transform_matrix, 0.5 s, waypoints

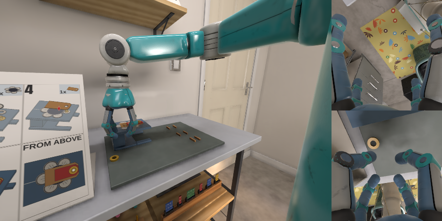R 456 -204 923, 0 1 -100, -96 -29 0, 40, tips 0 -29 123, 25 0 122, 0 24 122, -24 0 122. L 335 278 1126, 0 -1 -100, 0 -100 1, 126, tips 0 73 123, 73 0 123, 0 -73 123, -73 0 123. Base. Head -46 13. Camera 142 -67 1060, 68 -70 -22, -71 -70 0
right matrix: 0.294 -0.956 -0.003 0.456 -0.956 -0.294 0.011 -0.204 -0.012 0.000 -1.000 0.923; gripper: 0.040; thumb: 0.000 -0.029 0.123; index: 0.025 0.000 0.122; middle: 0.000 0.024 0.122; ring: -0.024 0.000 0.122
left matrix: 1.000 0.000 -0.001 0.335 0.000 -1.000 -0.007 0.278 -0.001 0.007 -1.000 1.126; gripper: 0.126; thumb: 0.000 0.073 0.123; index: 0.073 0.000 0.123; middle: 0.000 -0.073 0.123; ring: -0.073 0.000 0.123
base: 0.000 0.000 0.000
head: -0.796 0.225

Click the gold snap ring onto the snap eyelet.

right matrix: 0.330 -0.944 0.002 0.455 -0.944 -0.330 0.003 -0.190 -0.002 -0.003 -1.000 0.910; gripper: 0.042; thumb: 0.000 -0.028 0.124; index: 0.028 0.000 0.123; middle: 0.000 0.027 0.123; ring: -0.027 0.000 0.123
left matrix: 1.000 0.000 -0.001 0.335 0.000 -1.000 -0.007 0.278 -0.001 0.007 -1.000 1.127
